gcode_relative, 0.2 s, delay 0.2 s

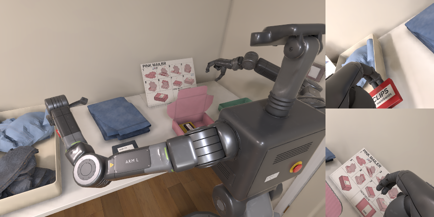R 560 -210 314, 38 18 -91, 82 38 42, 60, tips 15 9 124, 24 84 125, 7 84 125, -10 40 66, -21 39 60. L 517 611 174, 0 0 -100, -96 -26 0, 45, tips 17 -15 124, 23 -75 125, 6 -75 126, -10 -43 56, -22 -42 50. Base. Camera -288 495 791, 75 -35 -57, -39 -92 5

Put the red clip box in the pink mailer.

T1 G91 G1 X0.0 Y0.0 Z0.0 A0.0 B0.0 C0.0 S59.4
T2 G91 G1 X-10.7 Y-25.5 Z-8.6 A0.1 B-0.1 C-7.4 S29.9
T2 M100 (thumb) -1.7 0.2 -0.2
